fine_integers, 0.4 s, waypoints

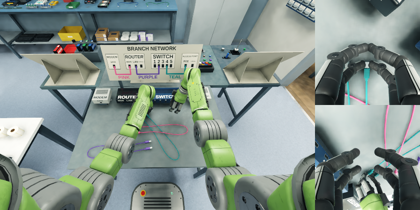R 575 -103 98, -13 29 -95, -98 13 17, 25, tips 18 -20 146, 18 20 147, -18 20 147, -18 -20 147. L 600 88 18, 16 13 -98, 63 -78 0, 0, tips 18 6 146, 18 -5 145, -18 -10 145, -18 9 145. Base. Head 0 54. Camera 107 -1 779, 59 0 -81, 0 -100 0
57451,-10270,9776,-19582,22817,4717,2490,1842,-2047,14647,1842,2043,14677,-1842,2039,14676,-1842,-2041,14677,59950,8795,1757,-28839,-10234,-3008,0,1842,620,14552,1842,-496,14539,-1842,-968,14512,-1842,877,14517,0,0,0,-14,9425

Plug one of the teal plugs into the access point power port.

54252,-10065,10776,-19496,22904,4757,2517,1842,-2127,14661,1842,2052,14692,-1842,2052,14692,-1842,-2052,14692,59550,8395,2357,-28781,-10867,-3954,12,1842,720,14452,1842,-496,14439,-1842,-648,14509,-1842,565,14514,57,-39,4,-11,9420
